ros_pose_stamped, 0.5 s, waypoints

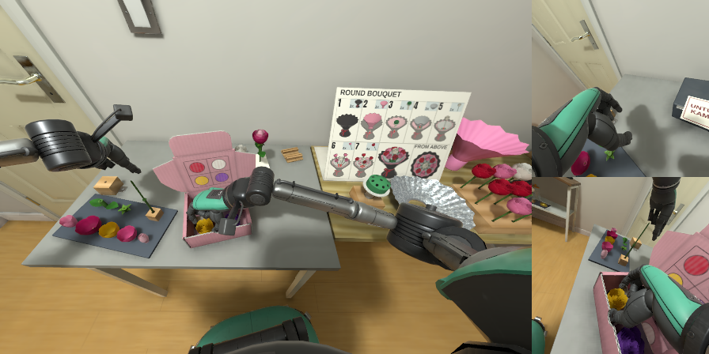R 395 75 42, -9 26 -96, 54 82 18, 27, tips 15 18 124, 15 77 125, 6 43 74, -10 40 66, -21 39 59. L 570 252 135, 26 -17 -95, -78 -62 -10, 27, tips 15 -18 124, 15 -76 125, 6 -43 74, -10 -41 66, -22 -39 59. Base. Camera 148 -19 487, 64 -18 -75, -23 -97 4
right_pose: {position: {x: 0.3948, y: 0.0751, z: 0.0415}, orientation: {x: -0.276, y: -0.951, z: -0.116, w: 0.079}}
right_gripper: {position: 0.0274}
right_thumb: {thumb_x: 0.0146, thumb_y: 0.0176, thumb_z: 0.1241}
right_index: {index_x: 0.0147, index_y: 0.0767, index_z: 0.1251}
right_middle: {middle_x: 0.0061, middle_y: 0.0434, middle_z: 0.0741}
right_ring: {ring_x: -0.0098, ring_y: 0.0403, ring_z: 0.0660}
right_little: {little_x: -0.0212, little_y: 0.0390, little_z: 0.0594}
left_pose: {position: {x: 0.5697, y: 0.2525, z: 0.1346}, orientation: {x: 0.886, y: -0.435, z: 0.158, w: 0.019}}
left_gripper: {position: 0.0271}
left_thumb: {thumb_x: 0.0150, thumb_y: -0.0176, thumb_z: 0.1241}
left_index: {index_x: 0.0153, index_y: -0.0761, index_z: 0.1252}
left_middle: {middle_x: 0.0061, middle_y: -0.0434, middle_z: 0.0740}
left_ring: {ring_x: -0.0102, ring_y: -0.0406, ring_z: 0.0659}
left_little: {little_x: -0.0216, little_y: -0.0393, little_z: 0.0593}
base: {forward: 0.0000, left: 0.0000, turn_left: 0.000}

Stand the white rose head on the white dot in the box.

right_pose: {position: {x: 0.3958, y: 0.0686, z: 0.0863}, orientation: {x: -0.281, y: -0.951, z: -0.108, w: 0.074}}
right_gripper: {position: 0.0277}
right_thumb: {thumb_x: 0.0145, thumb_y: 0.0177, thumb_z: 0.1240}
right_index: {index_x: 0.0147, index_y: 0.0763, index_z: 0.1259}
right_middle: {middle_x: 0.0065, middle_y: 0.0434, middle_z: 0.0743}
right_ring: {ring_x: -0.0098, ring_y: 0.0404, ring_z: 0.0654}
right_little: {little_x: -0.0210, little_y: 0.0390, little_z: 0.0594}
left_gripper: {position: 0.0272}
left_thumb: {thumb_x: 0.0151, thumb_y: -0.0170, thumb_z: 0.1243}
left_index: {index_x: 0.0152, index_y: -0.0765, index_z: 0.1253}
left_middle: {middle_x: 0.0060, middle_y: -0.0435, middle_z: 0.0735}
left_ring: {ring_x: -0.0098, ring_y: -0.0403, ring_z: 0.0663}
left_little: {little_x: -0.0209, little_y: -0.0394, little_z: 0.0586}
base: {forward: 0.0001, left: -0.0001, turn_left: 0.000}
